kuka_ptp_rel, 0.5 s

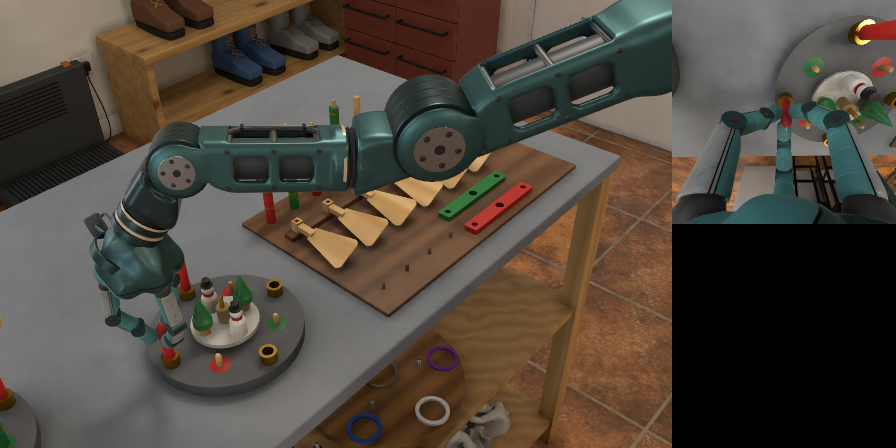R joints -64 62 33 8 -57 167, 352 589 80, 0 -1 -100, -26 -96 1, 11, tips 0 -11 152, 13 8 152, -13 8 152. Torso joints 635. Base. Camera -298 685 690, 70 -38 -60, -51 -86 -5

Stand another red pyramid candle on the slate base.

PTP_REL {A1 0.00, A2 -0.14, A3 0.33, A4 -0.02, A5 -0.17, A6 0.03}
GRIP(34.3)
SET_thumb({thumb_x 0.0, thumb_y -12.8, thumb_z 0.3})
SET_index({index_x 9.7, index_y 6.2, index_z 0.5})
SET_middle({middle_x -10.3, middle_y 6.3, middle_z 0.6})
